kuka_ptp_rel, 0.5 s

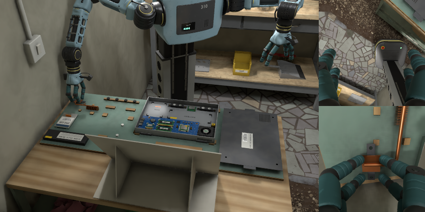R joints 60 141 -115 111 106 -29 -11, 83 -608 35, 17 -11 -98, 81 -55 20, 23, tips 19 -19 131, 19 20 131, -19 19 131, -19 -19 131. L joints 96 70 -86 121 -84 97 -39, 415 268 219, 0 0 -100, 0 -100 0, 112, tips 19 66 131, 19 -66 131, -19 -66 131, -19 66 131. Torso joints 738. Base. Camera 1407 -665 925, -75 27 -60, 36 93 -3

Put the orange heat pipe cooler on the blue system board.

R: PTP_REL {A1 0.07, A2 -0.43, A3 -0.26, A4 -0.27, A5 -0.08, A6 0.27, A7 0.15}
R: GRIP(13.5)
R: SET_thumb({thumb_x 0.0, thumb_y 5.0, thumb_z 0.0})
R: SET_index({index_x 0.0, index_y -5.1, index_z 0.0})
R: SET_middle({middle_x 0.0, middle_y -6.4, middle_z 0.0})
R: SET_ring({ring_x 0.0, ring_y 6.1, ring_z 0.0})
L: PTP_REL {A1 0.01, A2 -0.05, A3 0.00, A4 0.00, A5 0.00, A6 0.02, A7 0.04}
